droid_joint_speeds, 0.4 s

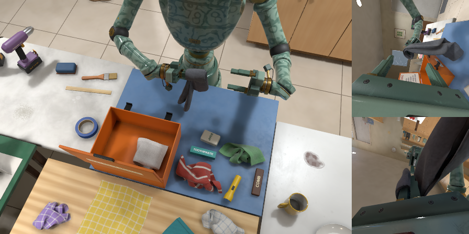R joints 40 25 -54 98 145 -42 77, 422 71 321, 0 99 14, -87 7 -50, 3. L joints 16 31 6 99 156 -109 -128, 408 214 322, 1 -100 0, 9 0 -100, 86. Torso joints 409. Base. Camera 1177 200 1368, -46 -14 -88, -25 97 -2

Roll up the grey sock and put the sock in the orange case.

[0.02, 0.01, -0.02, 0.00, 0.02, 0.00, 1.18, 1.00, 0.00, 0.00, 0.00, 0.00, 0.00, 0.00, 0.00, 0.22, 0.001, 0.000, 0.000, 0.000]
